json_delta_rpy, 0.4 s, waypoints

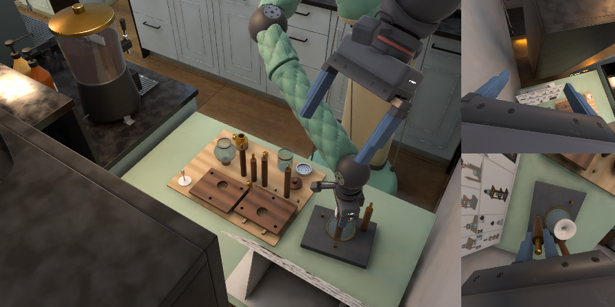R 844 253 177, 0 0 -100, -80 -61 0, 20. L 1131 298 773, 56 -20 -81, -40 -91 -6, 110. Camera 1534 449 1164, -53 -46 -72, -60 80 -7

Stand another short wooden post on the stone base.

{"right": {"position": {"x": -0.7, "y": -0.7, "z": -26.2}, "rotation": {"roll": -0.1, "pitch": 0.0, "yaw": 0.0}, "grip": 0.00}, "left": {"position": {"x": 0.1, "y": 0.7, "z": 0.0}, "rotation": {"roll": -0.1, "pitch": 0.0, "yaw": 0.0}}}
